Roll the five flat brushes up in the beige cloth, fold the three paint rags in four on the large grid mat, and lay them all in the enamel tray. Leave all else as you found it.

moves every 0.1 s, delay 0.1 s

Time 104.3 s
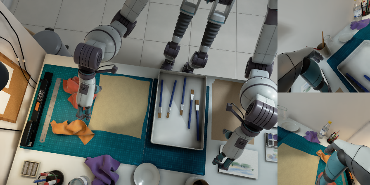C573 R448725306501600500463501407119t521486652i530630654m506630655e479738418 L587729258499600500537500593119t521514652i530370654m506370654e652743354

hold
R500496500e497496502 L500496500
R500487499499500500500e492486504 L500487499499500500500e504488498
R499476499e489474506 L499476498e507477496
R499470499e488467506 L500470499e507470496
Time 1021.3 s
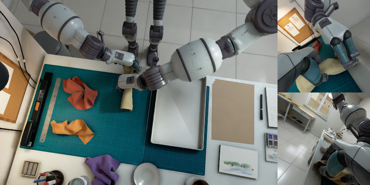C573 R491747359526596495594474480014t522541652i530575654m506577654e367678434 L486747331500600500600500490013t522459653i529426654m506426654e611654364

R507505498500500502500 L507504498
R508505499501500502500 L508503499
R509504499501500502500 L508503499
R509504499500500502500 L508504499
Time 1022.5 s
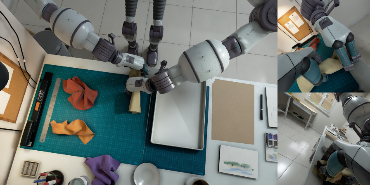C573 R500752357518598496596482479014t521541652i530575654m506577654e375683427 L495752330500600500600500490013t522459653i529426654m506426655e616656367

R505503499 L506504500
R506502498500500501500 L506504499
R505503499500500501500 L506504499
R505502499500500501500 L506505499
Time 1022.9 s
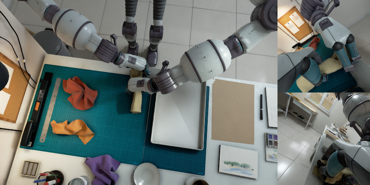C573 R502753356517599496596483478014t522541653i530575654m506577654e376684425 L497752329499600500600501491013t522459653i529426654m506426655e617655368

R503502499500500501500
hold
hold
hold
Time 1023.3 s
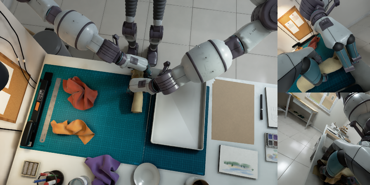C573 R503754356515599497596484478014t522541653i530575654m506577654e378685424 L498753329499600500600501490013t522459653i529425654m506426655e618656369

hold
hold
R500500500
hold
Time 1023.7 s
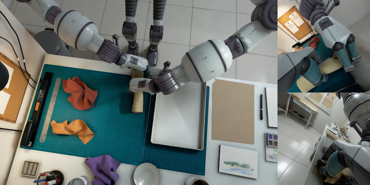C573 R503754356515599496596484478014t522541653i530575654m506577654e378684424 L498753329500600500600500490013t522459653i529425654m506426655e618656369

hold
hold
hold
hold
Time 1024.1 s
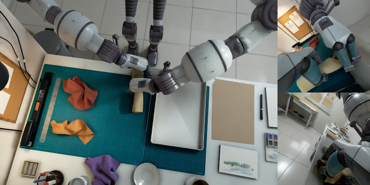C573 R503754356515599496596484478014t522541653i530575654m506577654e378684424 L498753329500600500600500490013t522459653i529425654m506426655e618656369

hold
hold
hold
hold
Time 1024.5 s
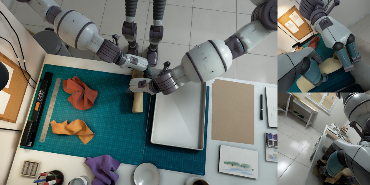C573 R503754356515599496596484478014t522541653i530575654m506577654e378684424 L498753329500600500600500490013t522459653i529425654m506426655e618656369

hold
hold
hold
hold
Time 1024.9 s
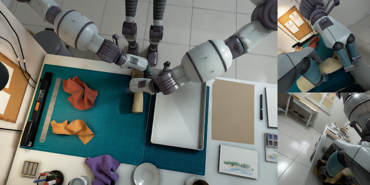C573 R503754356515599496596484478014t522541653i530575654m506577654e378684424 L498753329500600500600500490013t522459653i529425654m506426655e618656369

hold
hold
hold
Lt500496499i500504499m500501499
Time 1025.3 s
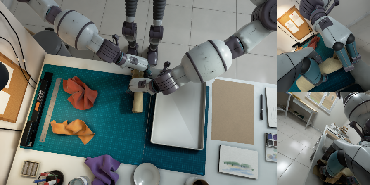C573 R503754356515599496596484478014t522541653i530575654m506577654e378684424 L498753329500600500600500490013t522459653i529425654m506426655e618656369

Rt500499500 Lt500492498i500506499m500503499
Rt500496501i500503501m500502501 Lt500491498
Rt500495501i500505501 L501501500t500495498i500503499m500501499
Rt500495500m500503500 L501501500t500501500i500499500m500497500
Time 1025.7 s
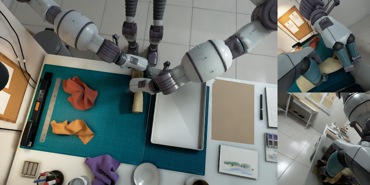C573 R503754356515599496596484478016t521540653i530575654m506578654e378684424 L498753329500600500600500490010t522457653i529426654m506427654e618656369

Rt500496500i500504500m500503500 Lt499506500i500495500m500494500
R501499500 L501500500t499506501i500495500
Rm500501500 Li501496500
Rt500498500i500502500m500502500 Lt500503500i501496500m500498500
